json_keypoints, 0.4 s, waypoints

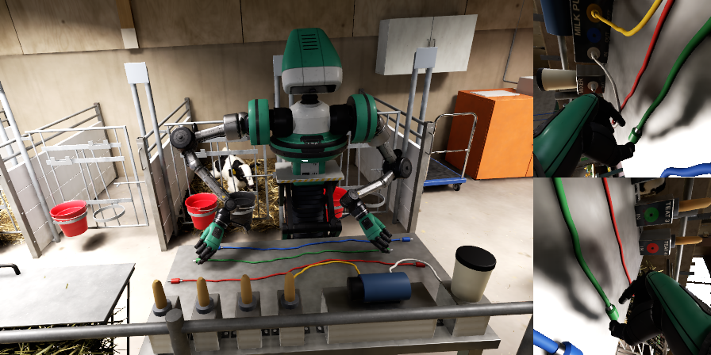R 306 -445 25, 1 -67 -75, 100 2 -1, 17, tips 15 24 124, 15 69 125, 7 44 74, -10 40 66, -22 39 59. L 300 248 30, 2 68 -73, -100 4 0, 16, tips 15 -25 125, 15 -70 125, 7 -43 74, -9 -41 66, -22 -39 60. Base. Camera 1268 -178 771, -91 -1 -41, 2 100 -5
{"right": {"points": [305.2, -365.3, 114.9, 287.4, -445.6, 25.5, 324.7, -444.9, 25.3], "thumb": [15.2, 24.2, 124.3], "index": [15.2, 69.4, 125.4], "middle": [6.6, 43.6, 74.2], "ring": [-10.2, 39.9, 65.8], "little": [-21.8, 39.0, 59.5]}, "left": {"points": [297.3, 166.3, 117.6, 282.1, 248.5, 29.6, 318.1, 247.1, 29.5], "thumb": [15.3, -25.3, 124.7], "index": [15.3, -69.7, 125.3], "middle": [6.7, -43.1, 74.0], "ring": [-9.5, -40.6, 65.8], "little": [-21.7, -38.8, 59.6]}, "base": [0.0, 0.0, 0.000]}

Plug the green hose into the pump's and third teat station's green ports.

{"right": {"points": [305.2, -367.8, 101.4, 291.9, -448.0, 11.9, 320.3, -447.4, 11.6], "thumb": [15.2, 29.3, 124.3], "index": [15.3, 62.2, 125.5], "middle": [6.6, 43.4, 73.6], "ring": [-10.3, 40.0, 65.7], "little": [-21.5, 39.0, 59.6]}, "left": {"points": [296.6, 166.5, 101.4, 286.3, 248.4, 13.3, 312.5, 247.4, 13.2], "thumb": [15.3, -32.9, 124.7], "index": [15.3, -64.8, 125.2], "middle": [6.7, -43.2, 74.1], "ring": [-9.5, -40.7, 65.3], "little": [-21.5, -38.7, 59.6]}, "base": [0.1, -0.1, 0.000]}
